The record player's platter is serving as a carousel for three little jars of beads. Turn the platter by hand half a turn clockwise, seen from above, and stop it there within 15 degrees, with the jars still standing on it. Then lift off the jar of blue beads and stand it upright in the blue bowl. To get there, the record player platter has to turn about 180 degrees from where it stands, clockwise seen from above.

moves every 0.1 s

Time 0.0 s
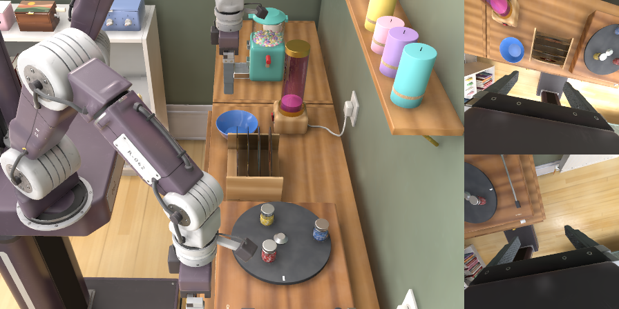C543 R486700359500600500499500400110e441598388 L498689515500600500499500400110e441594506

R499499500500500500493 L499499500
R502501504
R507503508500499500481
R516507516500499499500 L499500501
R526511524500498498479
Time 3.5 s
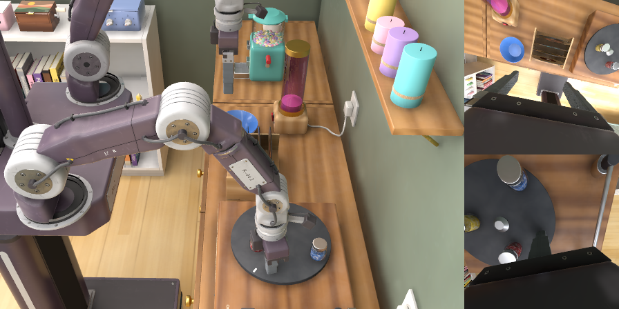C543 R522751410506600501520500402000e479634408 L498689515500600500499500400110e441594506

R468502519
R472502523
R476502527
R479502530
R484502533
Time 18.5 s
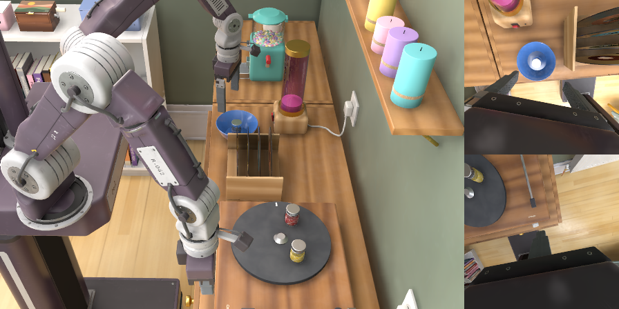C543 R488721378505600500499500400000e450602392 L498736555501600500466500406110e463619533

hold
hold
hold
hold
hold
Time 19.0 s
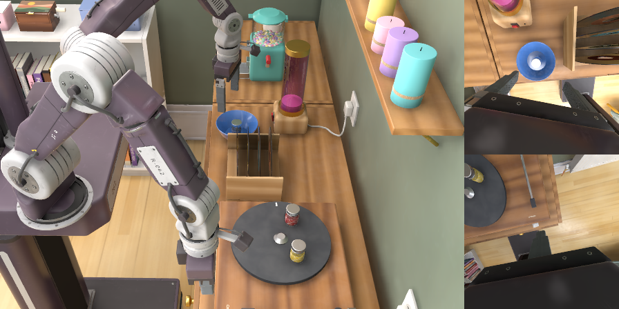C543 R488721378505600500499500400000e450602392 L498737555501600500467500406110e463619533

hold
hold
hold
hold
hold
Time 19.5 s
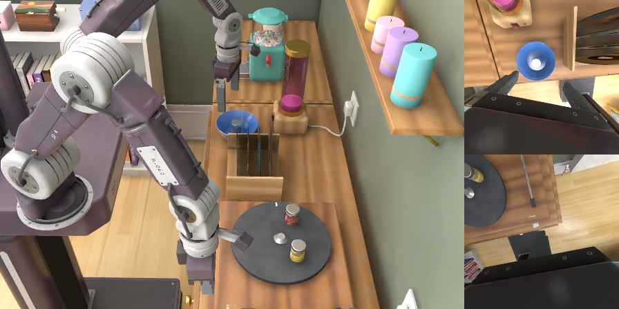C543 R488721378505600500499500400000e450602392 L498737555501600500466500406110e463619533

hold
hold
hold
hold
hold
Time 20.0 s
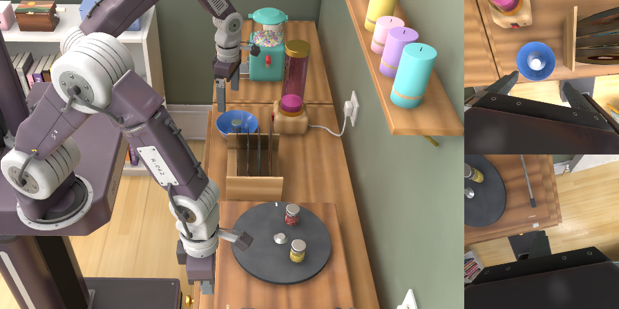C543 R488721378505600500499500400000e450602392 L498737555501600500466500406110e463619533

done
